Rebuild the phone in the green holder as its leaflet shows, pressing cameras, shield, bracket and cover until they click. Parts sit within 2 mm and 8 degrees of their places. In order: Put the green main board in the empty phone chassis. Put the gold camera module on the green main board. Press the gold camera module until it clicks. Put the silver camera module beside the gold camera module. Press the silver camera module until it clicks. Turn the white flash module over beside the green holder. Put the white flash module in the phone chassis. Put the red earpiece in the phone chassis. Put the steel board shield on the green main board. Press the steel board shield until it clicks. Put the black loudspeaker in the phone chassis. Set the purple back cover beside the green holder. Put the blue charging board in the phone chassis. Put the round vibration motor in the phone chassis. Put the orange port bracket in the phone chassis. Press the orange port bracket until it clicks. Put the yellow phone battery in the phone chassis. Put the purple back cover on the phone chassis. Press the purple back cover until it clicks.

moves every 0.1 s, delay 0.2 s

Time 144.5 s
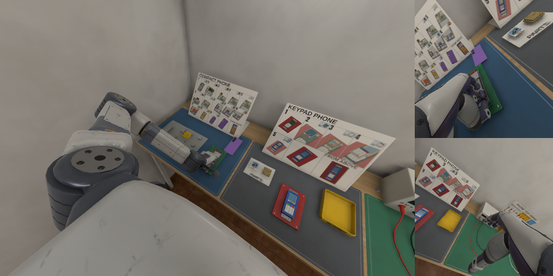C551 R639565230500600500562500578096t515488623i521606624m504606625r487607622l472604602e614565145 L504666337500600500443500418001t517466606i519444608m507455564r490459557l478459552e424572339 E539550

hold
Lt500498499i500502499
Lt500501500i500501500
Lt500502500i500498500
Lt500505500i500495500
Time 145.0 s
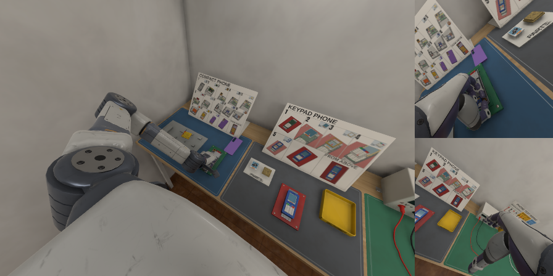C551 R639565230500600500562500578096t515488623i521606624m504606625r487607622l472604602e614565145 L504667337500600500443500418001t517466606i519444608m507455564r490459557l478459552e424572339 E539550

Lt500503500
hold
Li499497501
hold
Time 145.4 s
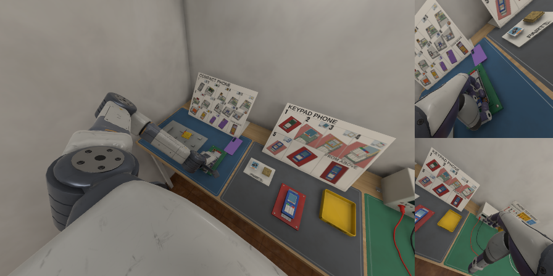C551 R639565230500600500562500578096t515488623i521606624m504606625r487607622l472604602e614565145 L504667337500600500443500418007t517470606i519441607m507455564r490459557l478459552e424572339 E539550

L500499500
L500497501i500498501
L500495501i500498500m500500501
L500494500m500501505r500502503l500501503
L500496500m500500506r500501506
Lm500500506l500500503
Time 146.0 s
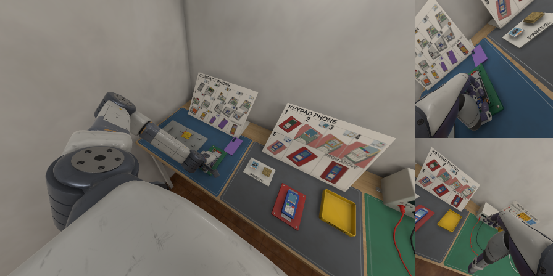C551 R639565230500600500562500578096t515488623i521606624m504606625r487607622l472604602e614565145 L504666337500600500443500418008t517470606i518438608m507455564r490459557l478459552e424572339 E539550

Lm500500505r500500504l500500503
Ll500500502
Lm500500502r500500502
L500496500t500508501i499492500r500500502l501500501
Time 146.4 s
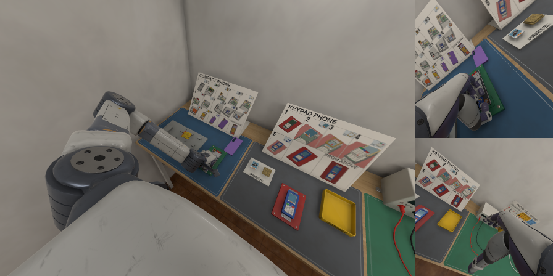C551 R639565230500600500562500578096t515488623i521606624m504606625r487607622l472604602e614565145 L504665337500600500443500418008t517470606i518437608m507456572r490460563l478459556e423571339 E539550

L500489500m500500501
L493485505500499500500i499494500
L482486514500498500500t499502500l500501501
L470490524500497500500
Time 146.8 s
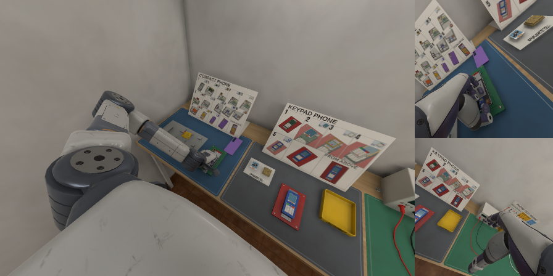C551 R639565230500600500562500578096t515488623i521606624m504606625r487607622l472604602e614565145 L504662337500600500443500418017t517475607i517431608m507456574r490460566l478460558e422570339 E539550

L461495532500496500500t500500499e467477484
L455499536500495500500l501500501e469477482
L454500538500495500500l501500501
L454500538500495500500
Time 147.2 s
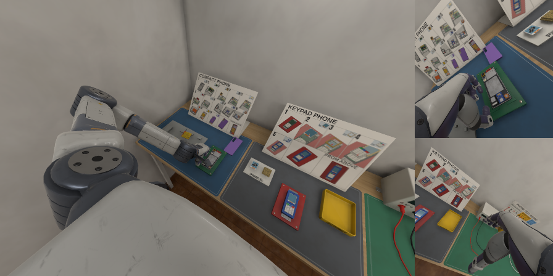C551 R639565230500600500562500578096t515488623i521606624m504606625r487607622l472604602e614565145 L493658346500600500447500415020t517477607i517429608m507456574r490460566l478461559e411563334 E539550

L454500537500495500500
L453500538500495500500
L454500538500495500500
L455500537500495500500
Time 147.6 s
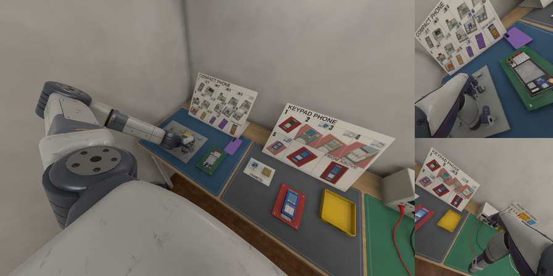C551 R639566230500600500562500578096t515488623i521606624m504606625r487607622l472604602e614566145 L473658362500600500453500412020t517477606i517429608m507456574r490460566l479461559e400556326 E539550

L458500535500495500500
L462501531500495500500
L468501527501496500500
L474505522501497500500
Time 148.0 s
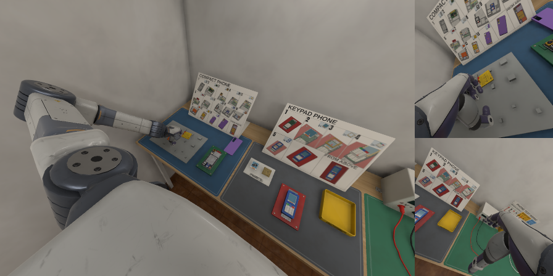C551 R639566230500600500562500578096t515488623i521606624m504606625r487607622l472604602e614566145 L454658378500600500460500408020t517477606i517429608m507456574r490460566l479461559e396552321 E539550

L482511514
L490515508500499501500
L496513504
L499508501
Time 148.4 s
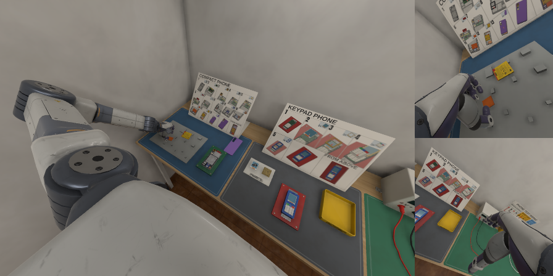C551 R639566230500600500562500578096t515488623i521606624m504606625r487607622l472604602e614566145 L442661387501600500464500407020t517477606i517429608m507456574r490460566l479461559e396553322 E539550

hold
hold
hold
L500500500
